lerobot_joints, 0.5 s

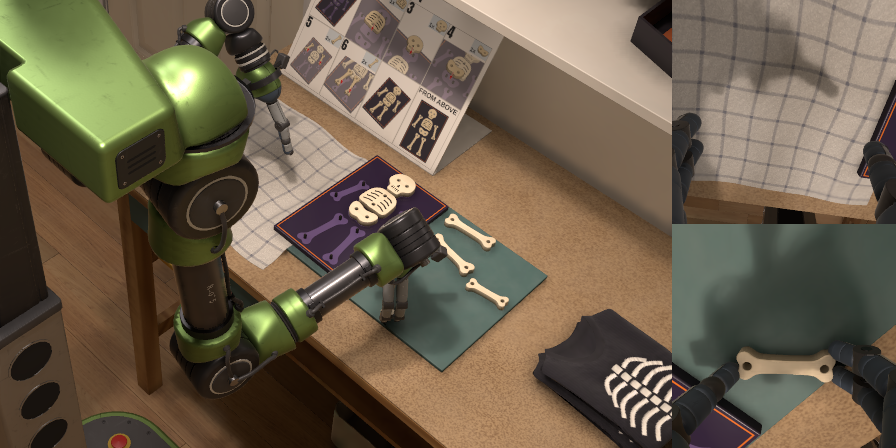R joints 13 -2 108 35 -85 122, 484 -249 825, 0 0 -100, -66 -75 0, 72, tips 0 -44 145, 12 44 147, -12 45 146. L joints -1 15 102 42 -107 113, 540 139 913, -1 0 -100, 9 -100 0, 126, tips 0 75 145, 12 -74 147, -12 -74 147. Torso joints 627. Base. Camera -484 -903 2248, 53 43 -73, 69 -72 7
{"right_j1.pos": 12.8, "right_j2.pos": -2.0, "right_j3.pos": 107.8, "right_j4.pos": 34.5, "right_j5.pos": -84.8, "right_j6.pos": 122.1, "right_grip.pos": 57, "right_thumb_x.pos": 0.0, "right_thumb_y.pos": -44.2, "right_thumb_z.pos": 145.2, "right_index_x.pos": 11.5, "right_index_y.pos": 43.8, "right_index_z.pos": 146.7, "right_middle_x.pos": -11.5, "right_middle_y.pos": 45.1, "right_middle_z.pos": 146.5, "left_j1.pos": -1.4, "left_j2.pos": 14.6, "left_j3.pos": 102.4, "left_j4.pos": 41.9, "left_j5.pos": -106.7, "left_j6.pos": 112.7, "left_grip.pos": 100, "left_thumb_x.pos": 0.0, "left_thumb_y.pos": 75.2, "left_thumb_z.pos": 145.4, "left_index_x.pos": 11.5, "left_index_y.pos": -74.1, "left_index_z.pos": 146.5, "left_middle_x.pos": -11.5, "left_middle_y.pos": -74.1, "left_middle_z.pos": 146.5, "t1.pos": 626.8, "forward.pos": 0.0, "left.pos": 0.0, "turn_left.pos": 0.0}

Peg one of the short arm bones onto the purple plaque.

{"right_j1.pos": 7.5, "right_j2.pos": 2.6, "right_j3.pos": 109.5, "right_j4.pos": 29.1, "right_j5.pos": -84.1, "right_j6.pos": 135.1, "right_grip.pos": 45, "right_thumb_x.pos": 0.0, "right_thumb_y.pos": -30.8, "right_thumb_z.pos": 144.0, "right_index_x.pos": 11.5, "right_index_y.pos": 32.0, "right_index_z.pos": 145.6, "right_middle_x.pos": -11.5, "right_middle_y.pos": 32.1, "right_middle_z.pos": 145.4, "left_j1.pos": -1.4, "left_j2.pos": 14.6, "left_j3.pos": 102.3, "left_j4.pos": 41.9, "left_j5.pos": -106.7, "left_j6.pos": 112.6, "left_grip.pos": 100, "left_thumb_x.pos": 0.0, "left_thumb_y.pos": 75.2, "left_thumb_z.pos": 145.4, "left_index_x.pos": 11.5, "left_index_y.pos": -74.1, "left_index_z.pos": 146.5, "left_middle_x.pos": -11.5, "left_middle_y.pos": -74.1, "left_middle_z.pos": 146.5, "t1.pos": 626.8, "forward.pos": 0.0, "left.pos": 0.0, "turn_left.pos": 0.0}
